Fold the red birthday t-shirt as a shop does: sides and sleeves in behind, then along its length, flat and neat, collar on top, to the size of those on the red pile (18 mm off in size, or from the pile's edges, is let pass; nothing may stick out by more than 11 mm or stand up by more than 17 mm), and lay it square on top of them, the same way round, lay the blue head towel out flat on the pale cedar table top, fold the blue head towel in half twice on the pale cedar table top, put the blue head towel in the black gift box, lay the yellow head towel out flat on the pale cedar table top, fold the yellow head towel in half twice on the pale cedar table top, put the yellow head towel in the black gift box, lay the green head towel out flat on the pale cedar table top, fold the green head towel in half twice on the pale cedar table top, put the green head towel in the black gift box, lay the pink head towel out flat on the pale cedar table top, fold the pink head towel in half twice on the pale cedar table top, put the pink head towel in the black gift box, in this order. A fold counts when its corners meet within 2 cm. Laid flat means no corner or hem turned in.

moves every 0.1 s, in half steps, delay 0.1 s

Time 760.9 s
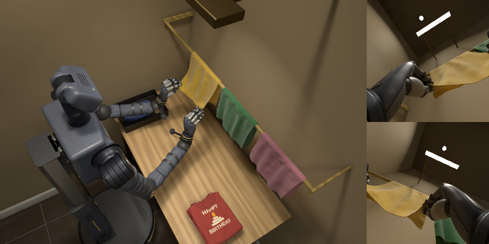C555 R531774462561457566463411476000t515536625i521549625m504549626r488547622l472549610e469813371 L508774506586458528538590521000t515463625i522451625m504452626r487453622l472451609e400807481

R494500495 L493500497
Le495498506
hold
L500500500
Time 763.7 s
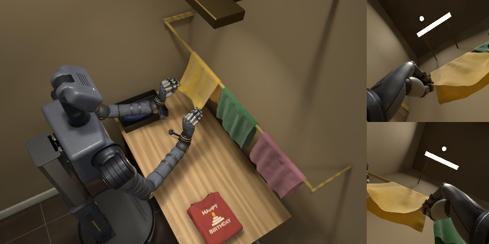C555 R530774461561456566463411476000t515536625i521549625m504549626r488547622l472549610e468813370 L506774505586458528538590521000t515463625i522451625m504452626r487453622l472451609e399807482

Rt502521492e479502517
R495494497m501494497 L495494497
R490484493 L489484495
R484474488499500502500e496504476 L482474492
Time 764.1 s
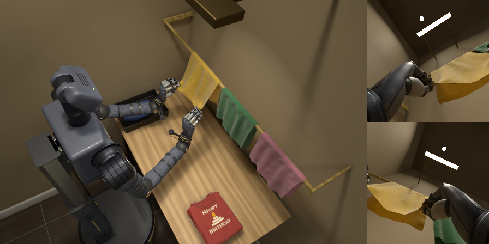C555 R529773461561456566462411476000t515537625i522550626m503549626r488547622l472549610e463814371 L506774505586458528538590521000t515461625i523451625m503453626r487453622l472451609e397808482

R476466485e492506470 L475466488
R473458483497500501500 L469458486
R471450482496500503500 L467450485499500502500
R472444485 L471444486
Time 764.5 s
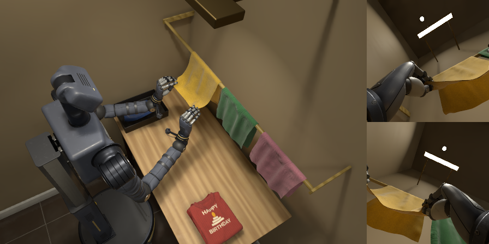C555 R525766458561458567464410477000t515537625i522550626m503549626r488547622l472549610e460815365 L501766502586458528537590521000t515461625i524451625m503453626r487453622l472451609e390809481

R474444486498500504500 L475444488
R481442489 L480442491
R485442491499500502500 L484442492499500502500
R485438493497500501500 L487438494
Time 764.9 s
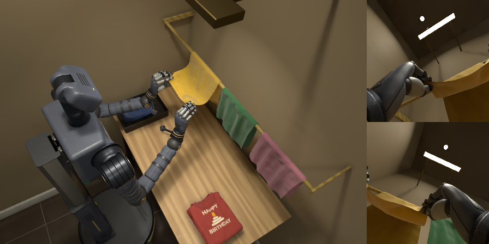C555 R520755455562461568466409478000t515537625i522550626m503549626r488547622l472549610e457816364 L496755500587459528537591520000t515461625i524451625m503453626r487453622l472451609e386809482

R487438494496500503500 L487438494499500502500
R490436493 L487436494499500502500
R490436493499500502500 L489436495498500504500
R491436496499500502500 L491436496
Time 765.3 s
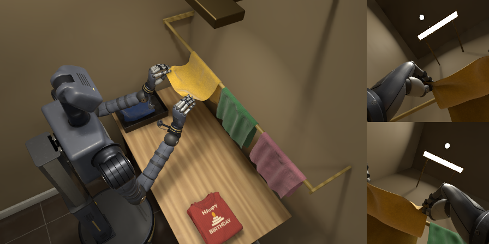C555 R518742454563463568467408480000t515537625i522550626m503549626r488547622l472549610e457816365 L493742499588461528535592519000t515461625i524451625m503453626r487453622l472451609e386809482

R493436497499500502500 L493436497499500502500
R495434497497500501500 L493436497499500502500
R495436497496500503500 L495436497498500504500
R495436496 L497436496498500504500
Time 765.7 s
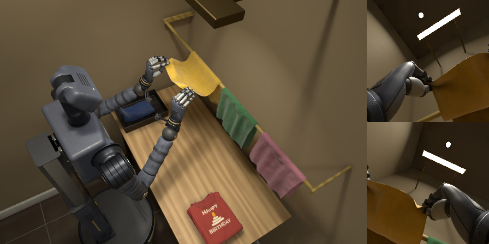C555 R516728453563465569468407482000t515537625i522550626m503549626r488547622l472549610e460815370 L492728498588463529533593519000t515461625i524451625m503453626r487453622l472451609e390809481

R497436496498500504500 L496436498
R496436498 L496436498498498504500
R496436498497502501500 L496436498
R496436498496502503500 L496434498498500504500
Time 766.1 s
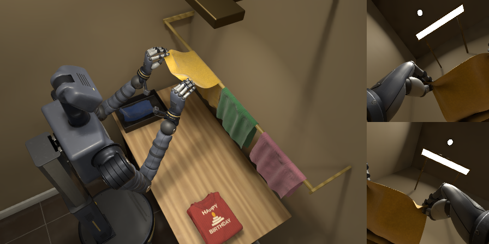C555 R515713453564468569471406483000t515537625i522550626m503549626r488547622l472549610e465811381 L491713498589466530530594518000t515461625i524451625m503453626r487453622l472451609e402808479

R497434496 L496436498
R496436498499500502500e544472538 L496436498499500502500
R498436499496500503500e556468531 L498436499498500504500
R501436498e561464531 L499436497e576472478
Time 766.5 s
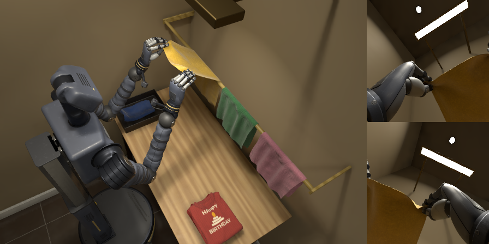C555 R515699453565470570472405485000t515537625i522550626m503549626r488547622l472549610e474805390 L491699498590468530528595517000t515460625i524451625m503453626r487453622l472451609e416804477

R499436497496500503500e566458529 L499436497498500504500e573466485
R499436497e573452523 L499436497498498504500e562460505
R498434499498500504500e578444517 L500434500498498504500e552454522
R499436502496500503500e581438511 L499436502498500504500e543450531
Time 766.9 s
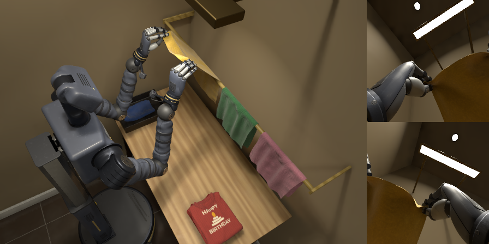C555 R515687452566473570474404487000t515537625i522550626m503549626r488547622l472549610e485798394 L491687497591471530525595516000t515460625i524450626m503453626r487453622l472451609e427798476

R502436501496500503500e578432508 L499436502498500504500e537446539
R503436499e565430513 L502436501498500504500e530444545
R503434499498502504500e550430521 L503434499498500504500e524440549
R502434501496502503500e539430525 L502436501498500504500e518436552
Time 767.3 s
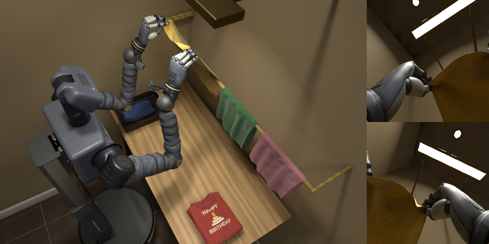C555 R515673452566476571476403489000t515537625i522550625m503549626r488547622l472549610e501784397 L491673498592474531522596515000t515460625i524450626m503453626r487453622l472451609e435787484

R501436503496500503500e532430526 L499436502498500504500e511434556
R501436503496500503500 L501436503498500504500e507428556
R504436502496500503500 L504434502500498504500e500424557
R504436502496500505500e526424514 L506436501499498506500e494420557
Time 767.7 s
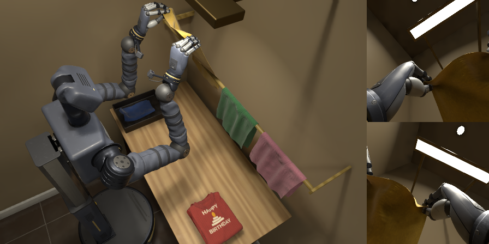C555 R516658453568480571479403492000t515537625i522550625m503549626r488547622l472549610e509765403 L492658498592478531519597513000t515460625i524450626m503453626r487453622l472451609e438768499

R505436503496502505500e537416497 L506436501497500505500e489418552
R504442500496502503500e540420481 L504442502497500505500e497428534
R504452500496500503500e535430477 L504450502e503442517
R504464500498500504500e525446481 L504464500498500504500e505460509
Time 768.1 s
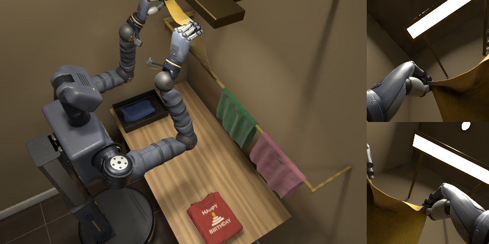C555 R517646454569483571481402495000t515537625i522550625m503549626r488547622l472549610e515752402 L493646499593482532515598512000t515460625i524450626m503453626r487453622l472451609e437755506

R504474500499500502500e516462485 L504476500e505472504
R502486501e508480493 L502488501e502486501
Le504496497
hold
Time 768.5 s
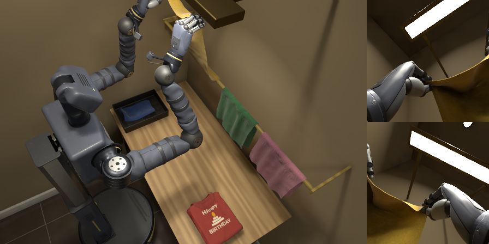C555 R518641454569485571483402496000t515537625i522550625m503549626r488547622l472549610e519743399 L494641499593484533513598511000t515460625i524450626m503453626r487453622l472451609e437749507

R500500500
hold
hold
hold
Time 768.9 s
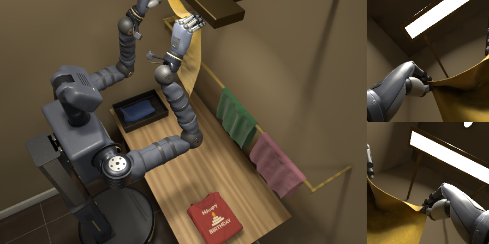C555 R518641454569485571483402496000t515537625i522550625m503549626r488547622l472549610e519743399 L494641499593483533514598511000t515460625i524450626m503453626r487453622l472451609e438749507

hold
hold
L500498500
hold
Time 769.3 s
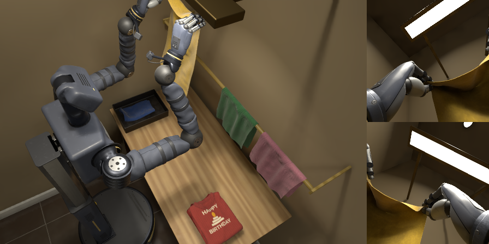C555 R518641454569485571483402496000t515537625i522550625m503549626r488547622l472549610e519743399 L494641499593483533514598511000t515460625i524450626m503453626r487453622l472451609e438749507

hold
hold
L498500499
hold
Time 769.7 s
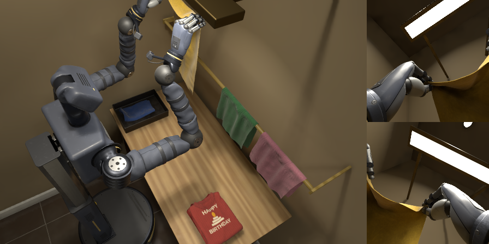C555 R518641454569485571483402496000t515537625i522550625m503549626r488547622l472549610e519743399 L494641499593483533514598511000t515460625i524450626m503453626r487453622l472451609e438749507

hold
hold
hold
hold
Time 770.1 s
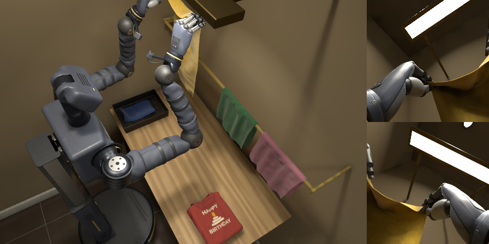C555 R518641454569485571483402496000t515537625i522550625m503549626r488547622l472549610e519743399 L494641499593483533514598511000t515460625i524450626m503453626r487453622l472451609e438749507

hold
hold
hold
hold
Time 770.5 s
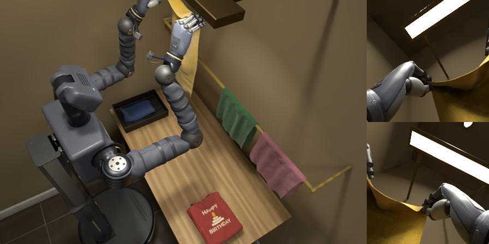C555 R518641454569485571483402496000t515537625i522550625m503549626r488547622l472549610e519743399 L494641499593483533514598511000t515460625i524450626m503453626r487453622l472451609e438749507

hold
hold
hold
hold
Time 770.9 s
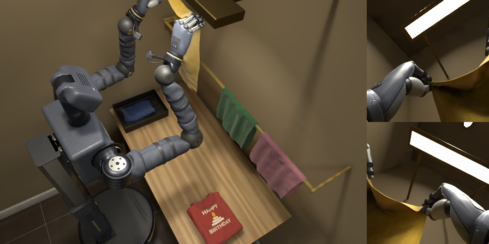C555 R518641454569485571483402496000t515537625i522550625m503549626r488547622l472549610e519743399 L494641499593483533514598511000t515460625i524450626m503453626r487453622l472451609e438749507

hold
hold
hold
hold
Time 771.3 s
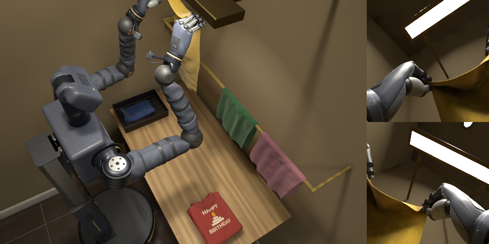C555 R518641454569485571483402496000t515537625i522550625m503549626r488547622l472549610e519743399 L494641499593483533514598511000t515460625i524450626m503453626r487453622l472451609e438749507

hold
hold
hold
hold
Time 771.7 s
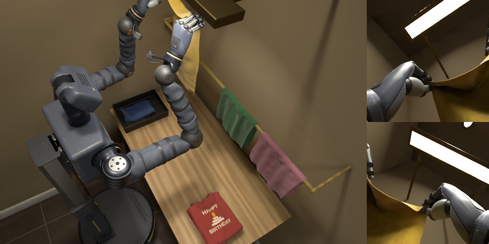C555 R518641454569485571483402496000t515537625i522550625m503549626r488547622l472549610e519743399 L494641499593483533514598511000t515460625i524450626m503453626r487453622l472451609e438749507

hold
L500502500
R500508500499500502500e503500495 L500508500501500503500
R500520500498500504500e510508483 L500518500
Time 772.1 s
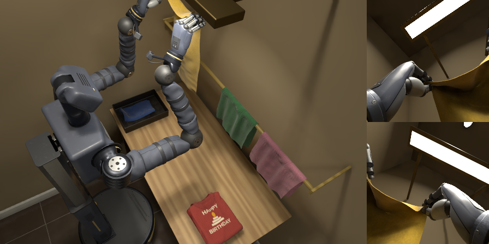C555 R518641454569485571483402496000t515537625i522550625m503549626r488547622l472549610e519743398 L494641499593484533513598512000t515460625i524450626m503453626r487453622l472451609e437749507

R499532502496500505500e514510474 L499532502498502504500
R502542501496502505500e515512467 L501544503497502507500
R503554504495502506500e513520467 L503554504496500509500
R503564504494500508500e509536471 L503562504496500509500
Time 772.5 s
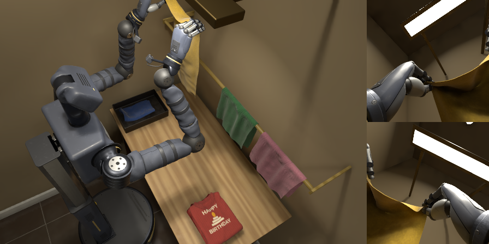C555 R518648454570489571486401499000t515537625i522550626m503549626r488547622l472549610e522747392 L494649500594488532509599510000t515460625i524450626m503453626r487453622l472451609e434756507

R503568504494500508500e500544482 L502566505496502509500
R504568506493502510500e493546490 L504566506495502511500
R504566506493502510500e491546491 L504566506497502512500
R504566506494500508500e491546487 L504566506498502510500
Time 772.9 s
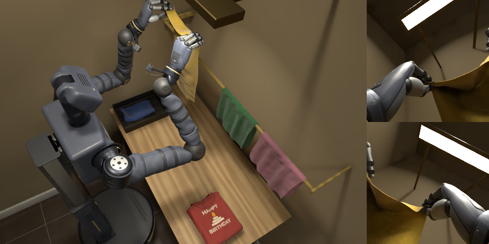C555 R519662455571496571492400503000t515537625i522550625m503549626r488547622l472549610e522754390 L495661500595495532503600507000t515460625i524450626m503453626r487453622l472451609e431764507

R505566504494500508500e489546486 L505566504496502509500
R505566504493502510500e488544488 L507566503495502511500
R506566505493502510500e489542486 L506564505496500514500
R506566505493500510500 L506564507496500514500
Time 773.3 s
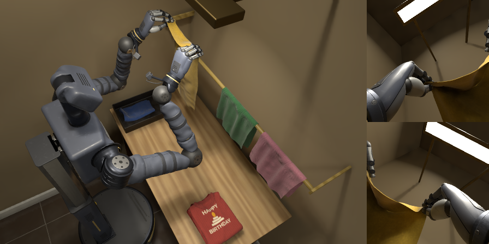C555 R520676456571504570498400507000t515537625i522550625m503549626r488547622l472549610e520764387 L496676502595502530496600504000t515460625i524450626m503453626r487453622l472451609e424773506

R507566508493500510500 L507566508494502513500
R507564508493500510500e475550493 L508566506495502511500
R510566507490502511500 L508566506497502512500
R510566507490502511500 L510566507496502514500
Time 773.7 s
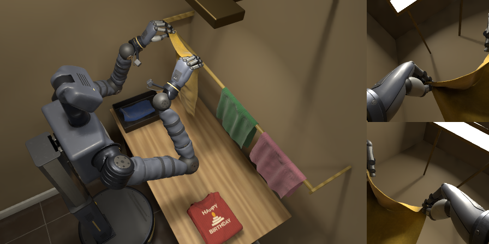C555 R522693458570514570507401513000t515537625i522550625m503549626r488547622l472549610e515777383 L498692503595513529486599501000t515460625i524450626m503453626r487453622l472451609e415783505

R509566509493500510500 L512564508496502514500
R510564507493500510500 L512564508495500511500
R512564508491502509500 L512564508495500511500
R514564509491502509500e483530475 L512564508496502514500
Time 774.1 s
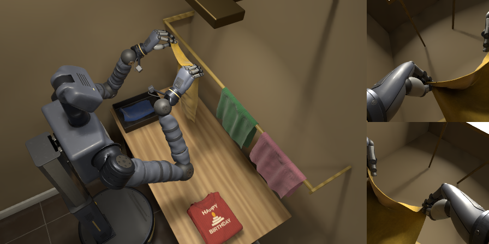C555 R524707460569523568514403519000t515537625i522550626m503549626r488547622l472549610e510785379 L500707505593522528477597497000t515460625i524450626m503453626r487453622l472451609e409789503

R513566510492502512500e483528475 L513566510496502514500
R513566510492500512500 L514566513494502513500
R515566511492500512500 L516566512494502513500
R517566510492502512500 L516566512494502513500
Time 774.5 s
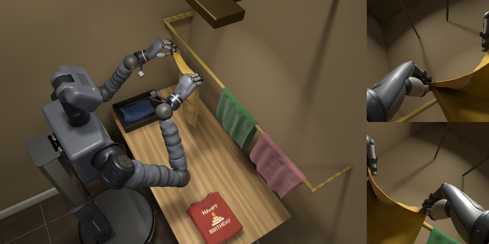C555 R526720461568532566521405524000t515537625i522550626m503549626r488547622l472549610e507789375 L502720507592531526469595495000t515460625i524450626m503453626r487453622l472451609e403792502

R518566513493502510500 L519564511494502513500
R520564514491502509500 L521564512494502513500
R522560515490502511500e492514483 L521560512497502512500
R525558514492500512500e494510484 L524560515497500512500
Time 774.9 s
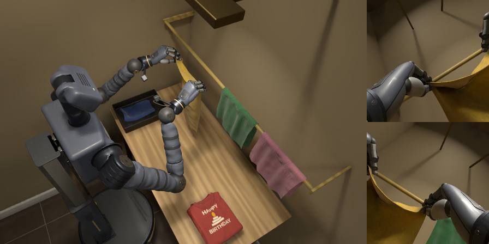C555 R531736464566542563529409530000t515537625i522550626m503549626r488547622l472549610e503795370 L507736510588541522460591491000t514460625i524450626m503453626r487453622l472451609e398795500

R526556514493500510500e495508487 L527556517496500514500
R530554516491502509500 L533552515496502514500
R537550520491502509500 L535548519497502512500
R541546521491502509500 L539546520497502512500
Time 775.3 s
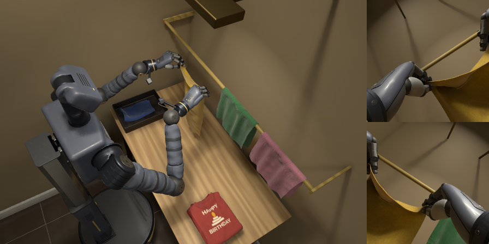C555 R536747467563549560535413534000t515537625i522550626m503549626r488547622l472549610e502797368 L512747513585549521452587489000t514460625i524450626m503453626r487453622l472451609e398795500

R539540520492502507500 L539540520498502510500
R535532519495502506500 L535534519498502508500
R526522514497500505500 L528522515497500505500
R518514508496500503500 L518514508498500504500
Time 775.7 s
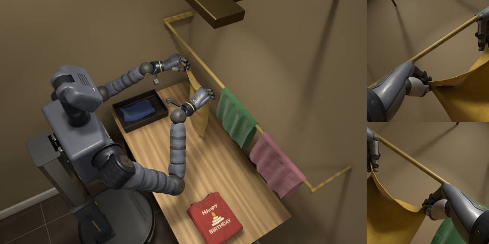C555 R545756472561556556541417538000t515537625i522550626m503549626r488547622l472549610e502796369 L521757517581556518445583488000t514460625i524450626m503453626r487453622l472451609e402792502

R509508504 L509506504
hold
hold
hold
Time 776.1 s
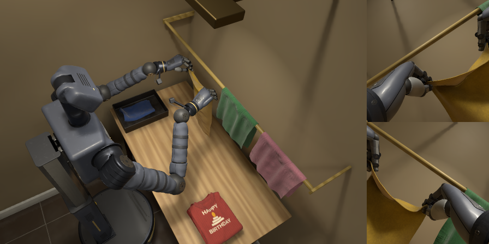C555 R547758473560558555542418539000t515537625i522550626m503549626r488547622l472549610e503796369 L523758518580557518444582487000t514460625i524450626m503453626r487453622l472451609e402792503

hold
hold
R498498499
hold
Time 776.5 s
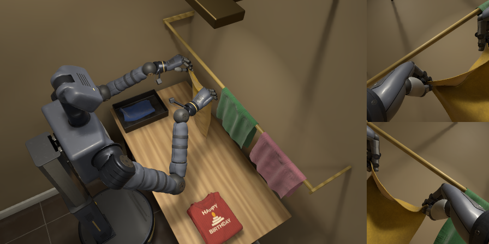C555 R547758473560558555542418539000t515537625i522550626m503549626r488547622l472549610e503796370 L523758518580557518444582487000t514460625i524450626m503453626r487453622l472451609e402792503

hold
hold
hold
hold
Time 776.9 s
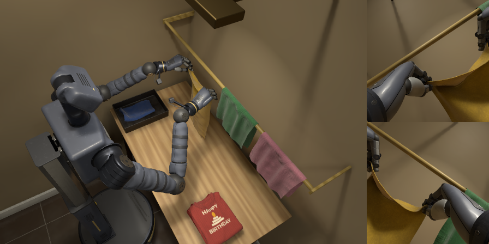C555 R546758473560557555542418539000t515537625i522550626m503549626r488547622l472549610e503796370 L523758518580557518444582487000t514460625i524450626m503453626r487453622l472451609e402792503

hold
hold
hold
hold
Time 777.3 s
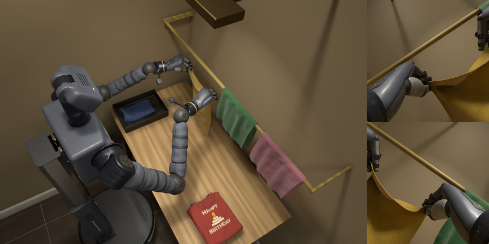C555 R547758473560557555542418539000t515537625i522550626m503549626r488547622l472549610e503796370 L523758518580557518444582487000t514460625i524450626m503453626r487453622l472451609e402792503

hold
hold
R503508499 L500508500
R503516499 L502518501
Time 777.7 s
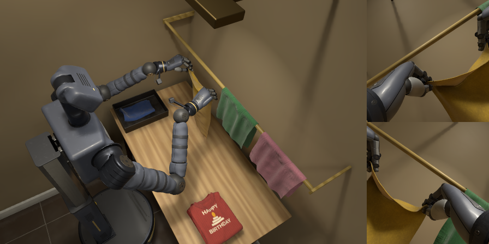C555 R547758473560557556542418539000t515537625i522550626m503549626r488547622l472549610e502796369 L523758518580557518444582487000t514460625i524450626m503453626r487453622l472451609e402792502

R503526499502500501500 L502528501
R501532498 L498532499499500502500
R490536493498500504500e489512482 L489534495498500504500
R477534487496500505500 L476534489499500506500
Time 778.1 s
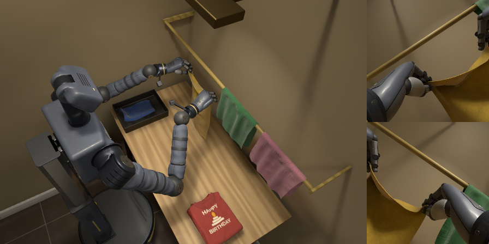C555 R547764473560558556542418539000t515537625i522550626m503549626r488547622l472549610e500799367 L523764518580558518444582487000t514460625i524450626m503453626r487453622l472451609e400794501

R466532482495500506500 L466532482498500508500
R461532480495500506500 L459532479498500508500
R461532480496500505500 L461532480498500508500
R463534480494500504500 L465532481499500506500
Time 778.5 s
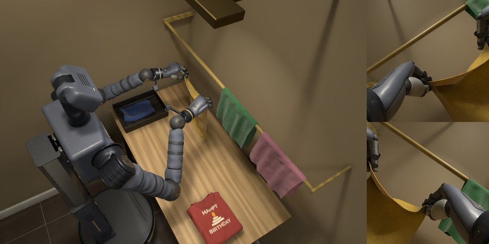C555 R540771469557562554546422542000t515537625i522550626m503549626r488547622l472549610e495802362 L515772515576562517439578486000t514460625i524450626m503453626r487453622l472451609e392798499

R465536481493500506500 L466534482499500506500
R466536482496500505500 L466536482499500506500
R466536482496500505500 L466536482497500505500
R466536482496500505500e480512477 L466536482497500505500
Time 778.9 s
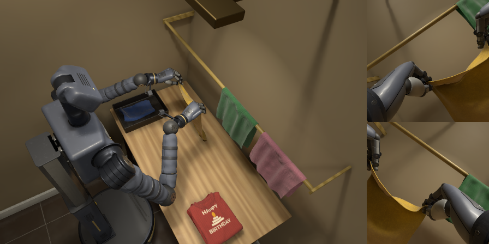C555 R533778465555565552548424544000t515537625i522550626m503549626r488547622l472549610e491805359 L509778511574565517436576486000t514460625i524450626m503453626r487453622l472451609e386800496

R466536484496500505500 L466536482499500506500
R467538485496500505500 L466538482498500508500
R466536484496500505500 L466538482498500508500
R466536482495500506500 L468536483499500506500
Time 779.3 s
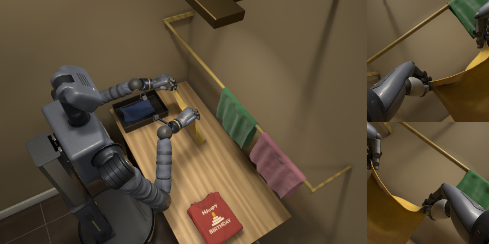C555 R525787461553569549551428547000t515537625i522550626m503549626r488547622l472549610e484809353 L500787507570570516432572485000t514460625i524450626m503453626r487453622l472451609e375803492

R466536482495500506500 L468536483499500506500
R468538483496500505500 L468536483497500505500
R468540483496500505500 L468538483497500505500
R468538483496500505500 L468538483499500506500
